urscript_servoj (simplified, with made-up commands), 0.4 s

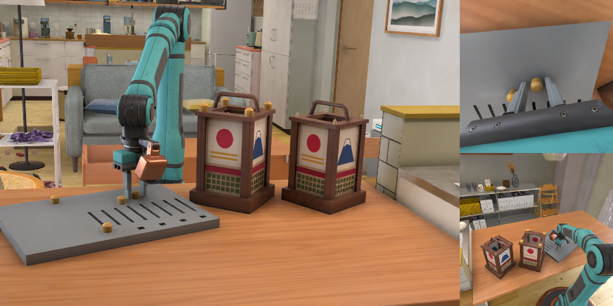R joints 32 -13 130 0 62 -47, 417 -226 39, 0 0 -100, -25 97 0, 36. Camera 1846 -696 519, -86 45 -24, 46 89 3
servoj([0.5637, -0.2207, 2.2776, -0.0023, 1.0818, -0.8181])
rq_move(172)

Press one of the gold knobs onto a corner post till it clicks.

servoj([0.5643, -0.2289, 2.2627, -0.0025, 1.1061, -0.8186])
rq_move(255)
